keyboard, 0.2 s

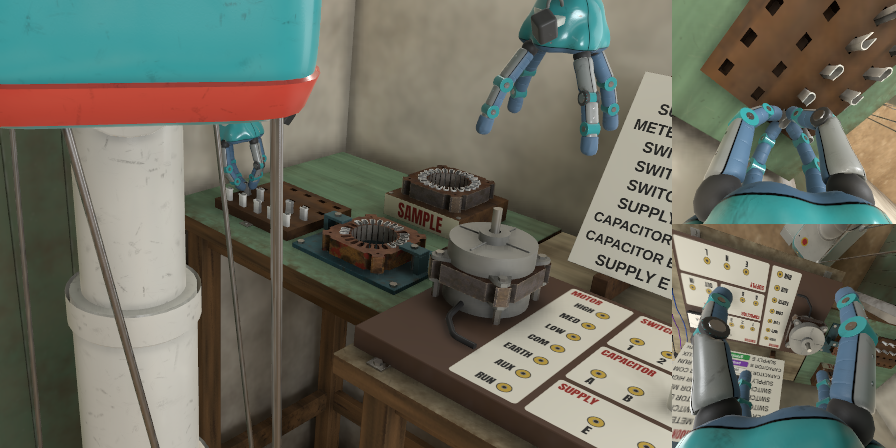R 231 212 781, 0 100 0, -28 0 96, 126, tips 0 -73 123, 72 0 123, 0 72 123, -72 0 123. L -128 494 1306, 18 98 -12, 71 -21 -68, 12, tips 0 12 123, 12 0 123, 0 -13 124, -12 0 123. Base. Camera 534, 2 40 92, 100 -6 0

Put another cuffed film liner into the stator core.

L> f1 x2 thumb 0 3 -1 index -3 0 0 middle 0 -3 -1 ring 3 0 0
